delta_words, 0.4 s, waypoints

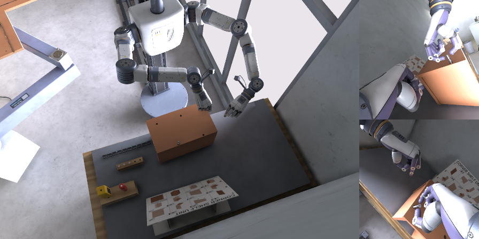R 133 1176 638, -2 99 10, 55 9 -83, 8, tips 17 30 107, 18 62 108, 7 44 70, -10 41 62, -22 40 56. L 255 1191 591, -43 83 -36, 53 55 64, 0, tips 21 -44 80, 18 -48 125, 6 -44 74, -10 -40 66, -23 -38 59. Base. Camera 1412, 0 90 43, 100 0 0

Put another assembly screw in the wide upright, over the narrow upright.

R up 6 close 1t500500500i500500500m500500504r500500504l500500503 L right 0t500500500i500500500m500500500r500500501l500500500
